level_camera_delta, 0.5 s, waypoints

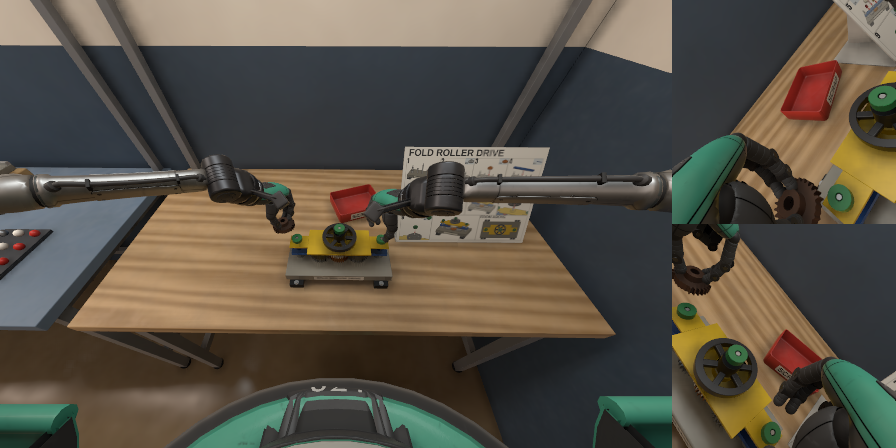R 105 405 343, 0 100 0, -36 0 93, 38, tips 15 20 124, 24 73 126, 6 74 125, -10 40 64, -21 39 59. L -140 431 398, -1 100 -1, -41 -1 -91, 20, tips 14 -28 124, 24 -62 125, 7 -63 126, -10 -43 56, -22 -41 51. Base. Head 0 47. Camera 606, 0 75 66, 100 0 0

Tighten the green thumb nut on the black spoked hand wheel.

R621503460499483500499t500500500i499500499m500500500r500500502l500500500 L563488582501490500485t501483495i498510497m499509496r500500500l500500500 B500500500 E500499
